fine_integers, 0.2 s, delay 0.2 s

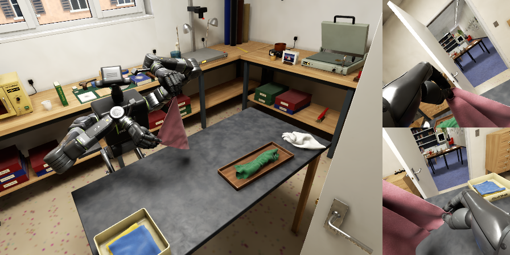R 503 6 221, 38 71 -60, 89 -45 4, 0, tips 15 49 122, 23 54 127, 3 46 125, -13 47 122, -27 49 109. L 496 117 413, 60 0 -80, -80 0 -60, 0, tips 13 -43 123, 17 -55 125, 3 -53 124, -12 -50 121, -28 -51 109. Base. Camera 1300 -329 823, -70 46 -54, 59 81 -8
50268,600,22121,-20927,-13123,-10851,0,1517,4908,12185,2325,5395,12664,263,4554,12488,-1267,4705,12181,-2718,4914,10947,49592,11719,41328,-18551,18539,-6208,0,1305,-4271,12286,1694,-5507,12511,346,-5305,12430,-1245,-4952,12113,-2804,-5123,10874,0,0,0

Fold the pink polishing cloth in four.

48296,-1728,24271,-21572,-15228,-8869,0,1963,7545,10628,1859,3078,11571,562,3654,11934,-1266,4728,12181,-2721,4982,10945,47686,13494,40418,-19221,19287,-5474,0,1948,-7158,10667,1987,-3647,11707,431,-4624,12071,-1245,-5011,12111,-2796,-5120,10875,5,-27,-2
